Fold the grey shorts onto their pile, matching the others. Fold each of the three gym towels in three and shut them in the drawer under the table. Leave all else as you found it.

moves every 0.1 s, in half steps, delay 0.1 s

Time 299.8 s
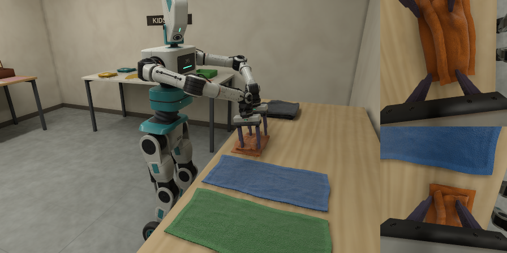C521 R572650562516598493411517542075e500559532 L591650603515599493411517542075e573558678

R524500489 L524500489
R524500491 L524500489
R522500491 L524502491
R522500489 L522502491
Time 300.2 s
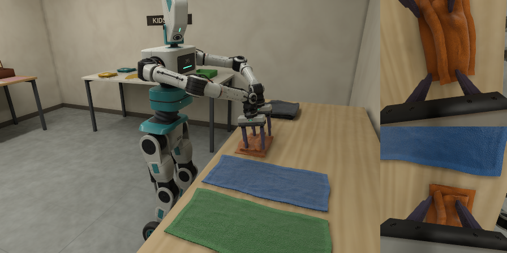C521 R577650560516599493411517542075e502560534 L596650601515599493411517542075e572559675

R522500489e509498512 L520500490
R522500489e512498515 L522500489
R522498489 L522498489
R522500491 L522498489
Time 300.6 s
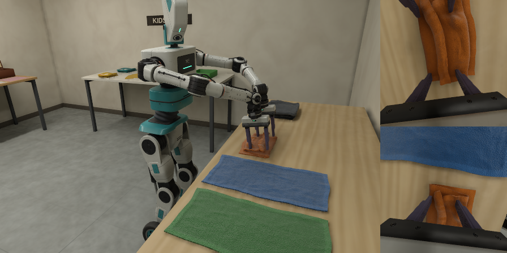C521 R581650557516598493411517542075e504560537 L600650599515599493411517542075e571560673

R522500489 L520498490
R520498490 L520498490
R520496490 L520496490
R518496491 L519496493
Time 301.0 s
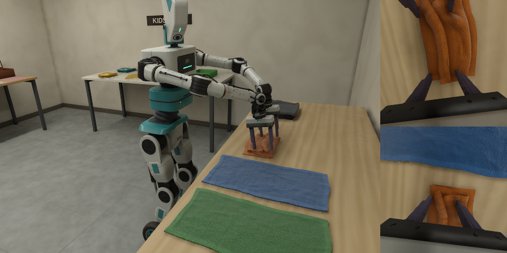C521 R585650555516599493411517542075e506561540 L604650597515599493411517542075e570560669

R517496493 L517496493
R515496494 L515496494
R513494495 L513494495
R509492496 L509492495
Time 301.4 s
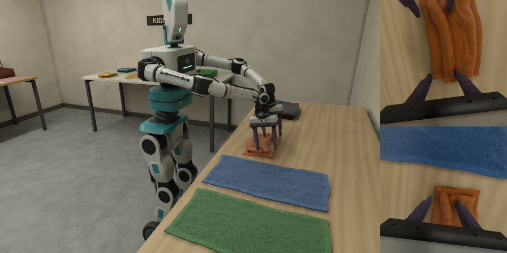C521 R589649553516598493411517542075e508562544 L609649595515599493411517542075e569561666

R507488497 L507488495
R507484497 L507484497
R506482498 L507482497
R505482496 L506482498
